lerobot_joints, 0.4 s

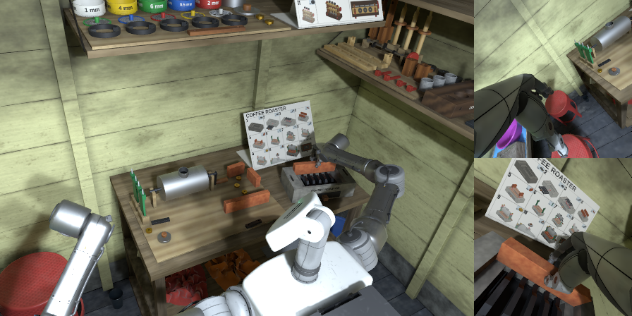R joints 64 80 -76 72 77 -37 33, 742 -650 117, 10 -2 -100, 96 -25 10, 20, tips 16 32 134, 25 68 135, 7 69 135, -11 46 60. L joints 10 86 26 129 85 -92 39, 484 468 322, 0 0 -100, -100 0 0, 104, tips 9 10 133, 25 -112 135, 7 -113 135, -11 -113 131. Torso joints 648. Base. Camera -382 492 1202, 70 -43 -58, -48 -88 7
{"right_j1.pos": 63.9, "right_j2.pos": 79.6, "right_j3.pos": -75.7, "right_j4.pos": 72.1, "right_j5.pos": 76.5, "right_j6.pos": -36.6, "right_j7.pos": 33.3, "right_grip.pos": 19, "right_thumb_x.pos": 15.6, "right_thumb_y.pos": 32.3, "right_thumb_z.pos": 134.1, "right_index_x.pos": 25.3, "right_index_y.pos": 68.2, "right_index_z.pos": 135.2, "right_middle_x.pos": 6.9, "right_middle_y.pos": 68.7, "right_middle_z.pos": 134.7, "right_ring_x.pos": -10.9, "right_ring_y.pos": 46.4, "right_ring_z.pos": 60.1, "left_j1.pos": 9.9, "left_j2.pos": 86.0, "left_j3.pos": 25.9, "left_j4.pos": 128.8, "left_j5.pos": 84.9, "left_j6.pos": -91.9, "left_j7.pos": 39.4, "left_grip.pos": 100, "left_thumb_x.pos": 8.8, "left_thumb_y.pos": 9.9, "left_thumb_z.pos": 133.1, "left_index_x.pos": 24.9, "left_index_y.pos": -112.5, "left_index_z.pos": 134.8, "left_middle_x.pos": 6.5, "left_middle_y.pos": -112.5, "left_middle_z.pos": 135.3, "left_ring_x.pos": -11.3, "left_ring_y.pos": -113.2, "left_ring_z.pos": 131.3, "t1.pos": 648.3, "forward.pos": 0.0, "left.pos": 0.0, "turn_left.pos": 0.0}

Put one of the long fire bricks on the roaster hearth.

{"right_j1.pos": 63.7, "right_j2.pos": 79.5, "right_j3.pos": -75.7, "right_j4.pos": 72.1, "right_j5.pos": 76.4, "right_j6.pos": -36.5, "right_j7.pos": 33.4, "right_grip.pos": 5, "right_thumb_x.pos": 15.6, "right_thumb_y.pos": 50.3, "right_thumb_z.pos": 127.9, "right_index_x.pos": 24.0, "right_index_y.pos": 59.1, "right_index_z.pos": 132.3, "right_middle_x.pos": 6.7, "right_middle_y.pos": 62.2, "right_middle_z.pos": 132.1, "right_ring_x.pos": -10.9, "right_ring_y.pos": 46.2, "right_ring_z.pos": 60.2, "left_j1.pos": 10.0, "left_j2.pos": 86.0, "left_j3.pos": 25.8, "left_j4.pos": 128.7, "left_j5.pos": 84.9, "left_j6.pos": -91.8, "left_j7.pos": 39.4, "left_grip.pos": 100, "left_thumb_x.pos": 8.8, "left_thumb_y.pos": 9.9, "left_thumb_z.pos": 133.1, "left_index_x.pos": 24.9, "left_index_y.pos": -112.5, "left_index_z.pos": 134.8, "left_middle_x.pos": 6.5, "left_middle_y.pos": -112.5, "left_middle_z.pos": 135.3, "left_ring_x.pos": -11.3, "left_ring_y.pos": -113.2, "left_ring_z.pos": 131.3, "t1.pos": 648.3, "forward.pos": -0.1, "left.pos": 0.0, "turn_left.pos": 0.0}
